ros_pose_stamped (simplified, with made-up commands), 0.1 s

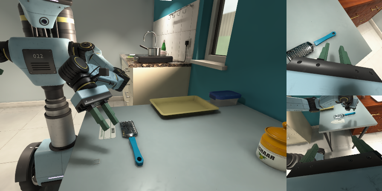R 412 -40 229, 4 85 -53, 99 2 10, 110. L 608 366 100, 50 50 -71, 75 -66 6, 32. Camera 1000 380 328, -92 21 -34, 21 98 2
right_pose: {position: {x: 0.4123, y: -0.0403, z: 0.2291}, orientation: {x: -0.594, y: -0.642, z: -0.371, w: 0.313}}
right_gripper: {position: 0.1100}
left_pose: {position: {x: 0.6084, y: 0.3657, z: 0.1002}, orientation: {x: -0.837, y: -0.390, z: -0.360, w: 0.130}}
left_gripper: {position: 0.0321}

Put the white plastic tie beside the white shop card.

right_pose: {position: {x: 0.4123, y: -0.0403, z: 0.2294}, orientation: {x: -0.594, y: -0.642, z: -0.371, w: 0.313}}
left_pose: {position: {x: 0.6219, y: 0.3536, z: 0.0868}, orientation: {x: -0.803, y: -0.442, z: -0.358, w: 0.178}}
